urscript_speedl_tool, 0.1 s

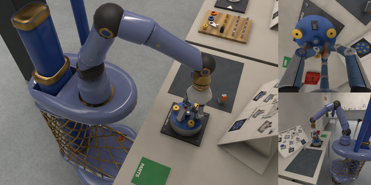R 213 847 575, 5 100 -3, 91 -6 -41, 18, tips 0 -13 145, 17 10 146, -15 8 147. Base. Camera 1817, -1 78 62, 100 2 0

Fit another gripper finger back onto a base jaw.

speedl(in_tool([0.001, -0.002, -0.005, -0.01, 0.00, -0.09]), a=5)
rq_move(219)
set_thumb([0.000, 0.000, 0.000])
set_index([0.014, 0.008, 0.005])
set_middle([-0.015, 0.006, 0.006])
set_base([0.000, 0.000, 0.00])
